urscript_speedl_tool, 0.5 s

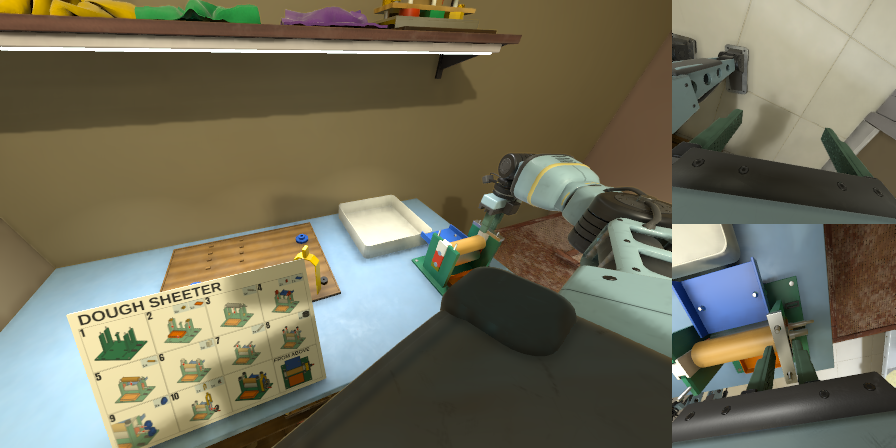R 499 442 584, 0 100 0, 94 0 33, 25. L -255 1026 -287, 1 100 0, -83 1 -55, 110. Base. Camera 1443, 0 59 81, 100 0 0

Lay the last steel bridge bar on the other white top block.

speedl(in_tool([0.000, -0.002, -0.021, 0.00, 0.00, -0.02]), a=5) # right
rq_move(195) # right
speedl(in_tool([0.000, 0.000, 0.000, 0.00, 0.00, 0.00]), a=5) # left
rq_move(0) # left
set_base([0.000, 0.000, 0.000])
